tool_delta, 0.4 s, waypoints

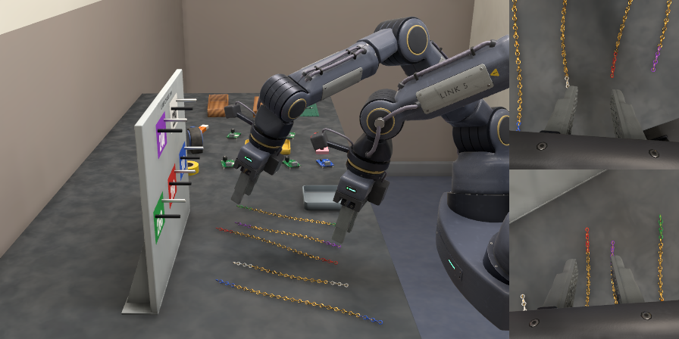R -30 469 1091, -36 92 18, 43 -1 90, 35. L 149 471 925, -23 97 12, 44 0 90, 35. Base. Camera 561, 0 36 93, 100 1 0

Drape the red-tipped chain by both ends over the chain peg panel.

R513490558499507505499 L513529549498504506500 B500500500
